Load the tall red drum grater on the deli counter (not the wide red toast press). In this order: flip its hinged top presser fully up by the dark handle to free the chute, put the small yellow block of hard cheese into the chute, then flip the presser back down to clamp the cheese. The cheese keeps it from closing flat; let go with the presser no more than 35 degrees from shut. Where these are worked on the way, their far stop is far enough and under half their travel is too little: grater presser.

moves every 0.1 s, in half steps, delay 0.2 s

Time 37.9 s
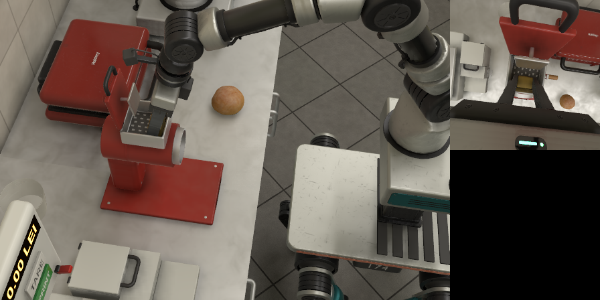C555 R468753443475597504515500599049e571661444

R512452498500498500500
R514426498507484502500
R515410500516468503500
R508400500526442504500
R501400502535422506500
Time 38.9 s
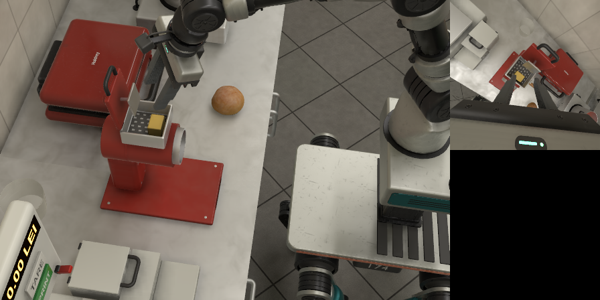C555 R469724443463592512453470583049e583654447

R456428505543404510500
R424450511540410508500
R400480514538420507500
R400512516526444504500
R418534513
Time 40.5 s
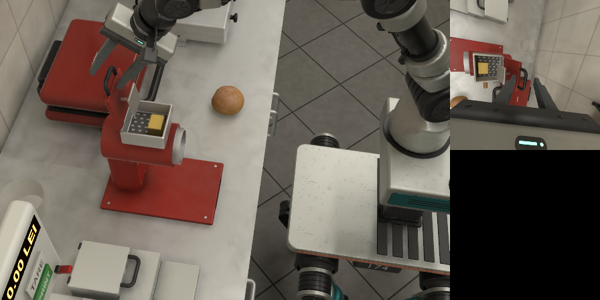C555 R446720446448585508416447513049e571660450

R500500500500500500460
R500500500500500500464
hold
hold
hold
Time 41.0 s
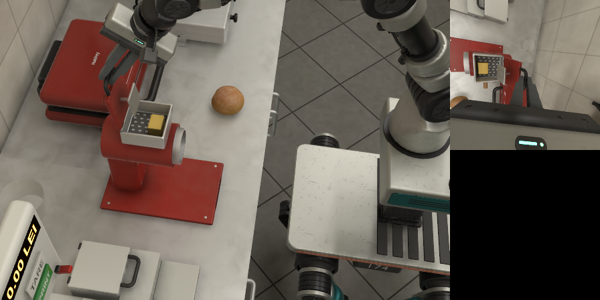C555 R446720446448585508416447514009e571660450

R508498500501498502497
R524496497501498504500
R544496493502498506500
R564500491502498508504
R576506487504498507500
R580514488504498507500
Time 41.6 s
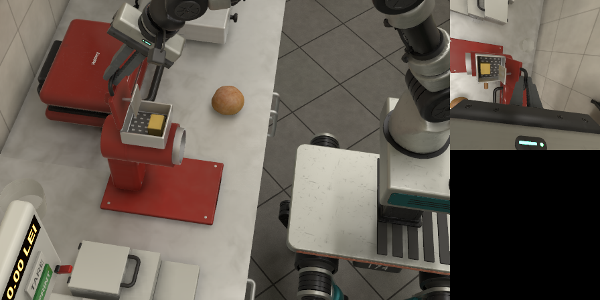C555 R451719446445583508418444514009e578656451

R580524488504500507500
R577534486502500508500
R574542488503500510500
R568550489503500510500
R562556489501500510500
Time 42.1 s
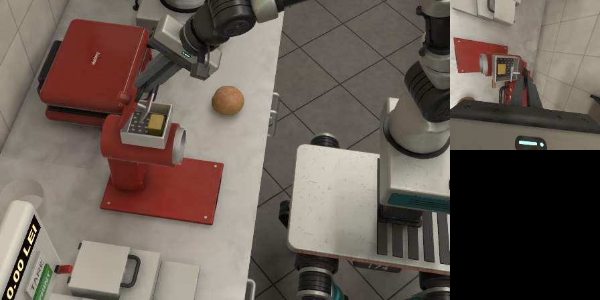C555 R466724443439578510423438512009e595649452

R553562490500500508500
R546562492500500508500
R536558493498500507500
R525548494497500505500
R516532497497500503500
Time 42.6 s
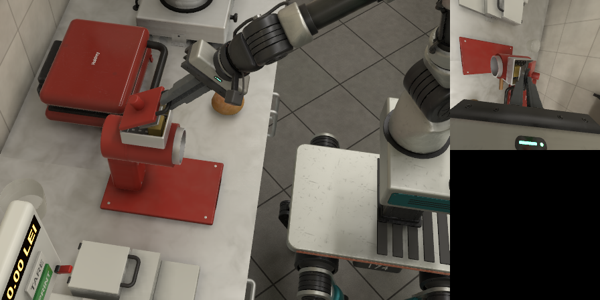C555 R477736442433573511428432510009e603647452

R510520497
hold
hold
R504504499497502499500
hold
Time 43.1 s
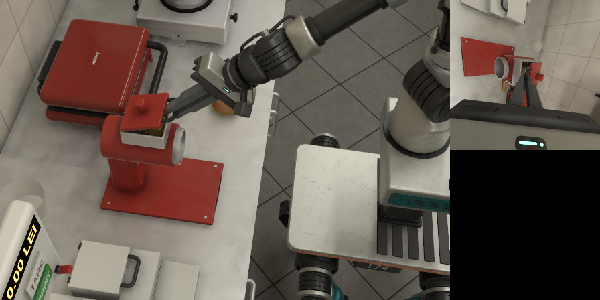C555 R478739441432572511429431510009e603647452

hold
hold
R504500499497502499540
R508496498497502499540
R518478497497500499540
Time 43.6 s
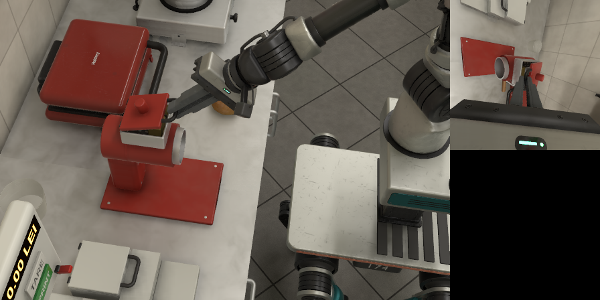C555 R479740441432572511429431511032e603647452

R534460496500500500540
R556438491500500500540
R574422488500500500540
R583412485500500500531
R584410487
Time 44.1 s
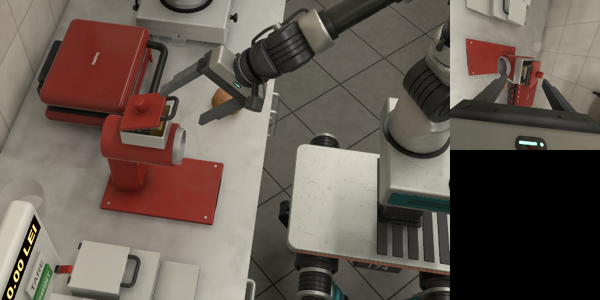C555 R488729440432572511429431511127e613646456

R574422490e579504545
R560438490499500498500
R538462494
hold
hold
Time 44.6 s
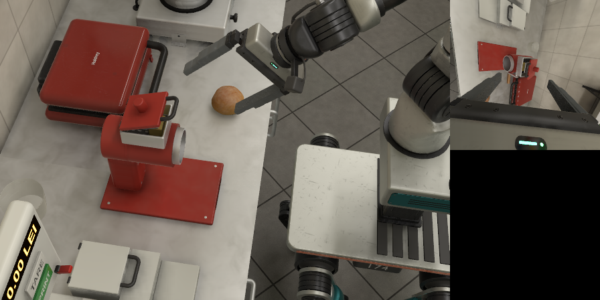C555 R501716438432572510428431511128e628646464

hold
hold
hold
hold
hold
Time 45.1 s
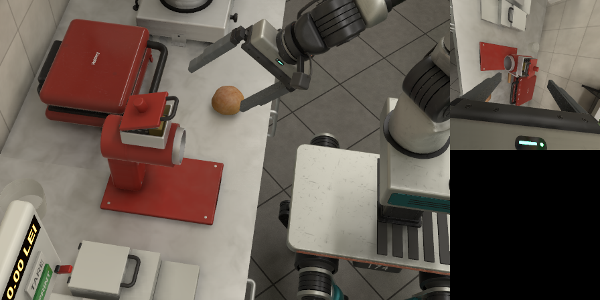C555 R501716438432573510428431511128e628646464

hold
hold
hold
hold
hold
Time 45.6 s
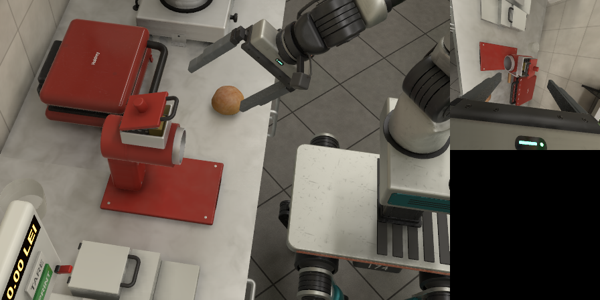C555 R501716438432573511428431511128e628646464

done
